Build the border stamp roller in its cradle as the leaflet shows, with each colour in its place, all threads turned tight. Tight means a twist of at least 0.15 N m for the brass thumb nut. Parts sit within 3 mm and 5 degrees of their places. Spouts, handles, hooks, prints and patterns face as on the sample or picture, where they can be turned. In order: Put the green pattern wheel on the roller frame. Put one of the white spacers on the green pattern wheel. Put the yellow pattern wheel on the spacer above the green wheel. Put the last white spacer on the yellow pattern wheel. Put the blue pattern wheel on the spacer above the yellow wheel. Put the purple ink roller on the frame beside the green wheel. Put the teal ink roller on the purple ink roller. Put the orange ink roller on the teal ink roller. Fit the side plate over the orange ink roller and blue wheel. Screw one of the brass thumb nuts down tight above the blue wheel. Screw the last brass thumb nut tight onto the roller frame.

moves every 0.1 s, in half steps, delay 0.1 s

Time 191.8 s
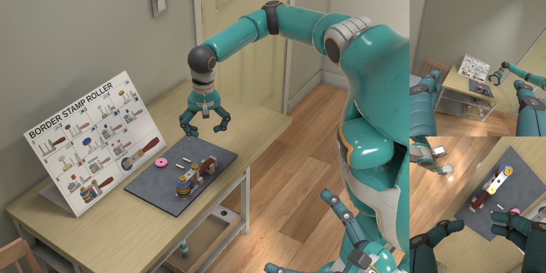C539 R489713518500600500401500488042t500470629i512529631m488529630e541653572 L529652373431507572563457565126t500575645i512426647m488426647e629694330

done
